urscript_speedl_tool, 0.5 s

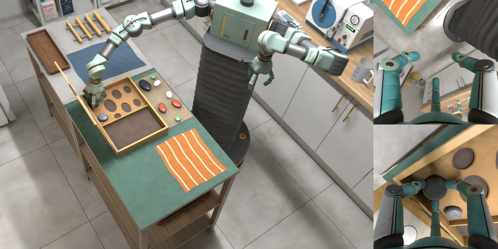R -368 1563 1260, -14 99 -10, 90 8 -43, 47, tips 0 -32 146, 26 15 146, -28 15 146. L 414 1182 1114, 0 100 0, -43 0 90, 73, tips 0 45 146, 39 -22 146, -39 -22 146. Base. Camera 1604, 7 81 59, 100 -9 0

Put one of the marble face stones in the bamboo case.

speedl(in_tool([0.000, 0.000, 0.000, 0.00, 0.00, 0.00]), a=5) # right
rq_move(153) # right
set_thumb([0.000, -0.017, 0.002]) # right
set_index([0.016, 0.011, 0.003]) # right
set_middle([-0.014, 0.009, 0.002]) # right
speedl(in_tool([0.000, 0.000, 0.000, 0.00, 0.00, 0.00]), a=5) # left
rq_move(123) # left
set_thumb([0.000, 0.000, 0.000]) # left
set_index([0.000, 0.000, 0.000]) # left
set_middle([0.000, 0.000, 0.000]) # left
set_base([0.000, 0.000, 0.000])
